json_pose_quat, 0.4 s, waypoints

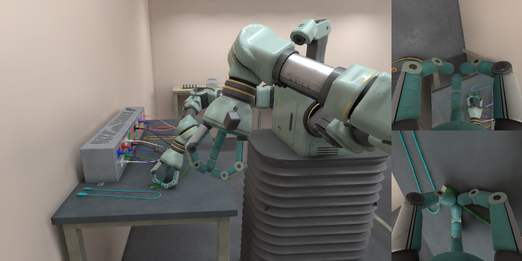R 570 -13 5, 48 25 -84, -75 -39 -54, 6, tips 0 -11 132, 9 5 133, -10 5 133. L 420 410 269, 36 13 -93, 87 32 38, 12, tips 0 14 132, 12 -7 132, -12 -7 133. Base. Camera 459 829 487, -4 -95 -30, -100 4 -2
{"right": {"position": [0.570, -0.013, 0.005], "rotation": [0.239, -0.820, 0.500, -0.145], "gripper": 0.006, "thumb": [0.000, -0.011, 0.132], "index": [0.009, 0.005, 0.133], "middle": [-0.010, 0.005, 0.133]}, "left": {"position": [0.420, 0.410, 0.269], "rotation": [0.112, 0.562, 0.805, 0.156], "gripper": 0.012, "thumb": [0.000, 0.014, 0.132], "index": [0.012, -0.007, 0.132], "middle": [-0.012, -0.007, 0.133]}, "base": [0.000, 0.000, 0.000]}

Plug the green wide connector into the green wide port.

{"right": {"position": [0.567, -0.014, 0.000], "rotation": [0.238, -0.820, 0.499, -0.147], "gripper": 0.000, "thumb": [0.000, -0.010, 0.133], "index": [0.002, 0.002, 0.133], "middle": [-0.003, 0.002, 0.133]}, "left": {"gripper": 0.013, "thumb": [0.000, 0.014, 0.133], "index": [0.012, -0.007, 0.133]}}
